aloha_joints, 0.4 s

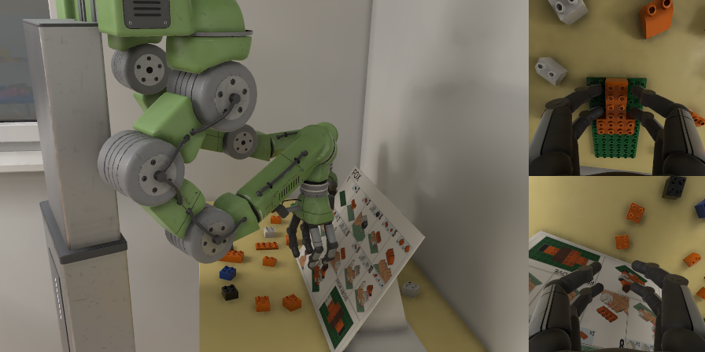R joints -12 -54 79 91 114 155 35, 335 -145 129, 0 0 -100, 0 100 0, 42, tips 18 -29 147, 18 29 147, -18 29 147, -18 -29 147. L joints 2 28 32 30 36 -110 19, 629 213 30, 0 -1 -100, -97 24 0, 41, tips 18 28 146, 18 -29 147, -18 -29 147, -18 29 147. Torso joints 682. Base. Camera -244 -938 654, 47 82 -33, 87 -50 1
[0.034, 0.487, 0.565, 0.522, 0.631, -1.912, 0.334, 0.33, 0.018, 0.028, 0.146, 0.018, -0.029, 0.147, -0.018, -0.029, 0.147, -0.018, 0.029, 0.147, -0.204, -0.937, 1.371, 1.584, 1.982, 2.713, 0.615, 0.33, 0.018, -0.029, 0.147, 0.018, 0.029, 0.147, -0.018, 0.029, 0.147, -0.018, -0.029, 0.147, 0.682, 0.000, 0.000, 0.000]

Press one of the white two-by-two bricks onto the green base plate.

[0.088, 0.230, 0.812, 0.678, 0.725, -2.117, 0.199, 0.33, 0.018, 0.029, 0.147, 0.018, -0.029, 0.147, -0.018, -0.029, 0.147, -0.018, 0.030, 0.147, -0.205, -0.938, 1.369, 1.587, 1.982, 2.712, 0.616, 0.33, 0.018, -0.029, 0.146, 0.018, 0.029, 0.146, -0.018, 0.029, 0.146, -0.018, -0.029, 0.146, 0.682, 0.000, 0.000, 0.000]
